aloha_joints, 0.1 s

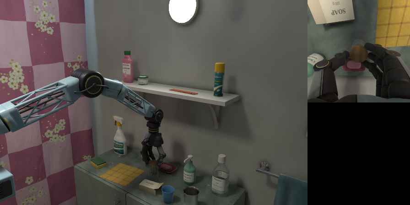R joints 8 68 2 58 -3 55 -95, 931 -101 102, -1 0 -100, 0 100 0, 53, tips 0 -40 176, 30 24 178, 0 37 178, -30 24 178. Torso joints 665. Camera -119 -974 805, 75 62 -25, 64 -77 -1
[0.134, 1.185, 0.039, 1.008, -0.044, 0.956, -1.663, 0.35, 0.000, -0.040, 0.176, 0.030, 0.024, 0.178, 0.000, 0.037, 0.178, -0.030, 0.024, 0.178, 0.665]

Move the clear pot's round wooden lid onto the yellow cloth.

[0.134, 1.185, 0.039, 1.008, -0.044, 0.956, -1.663, 0.24, 0.000, -0.029, 0.174, 0.030, 0.026, 0.177, 0.000, 0.031, 0.177, -0.030, 0.026, 0.177, 0.665]
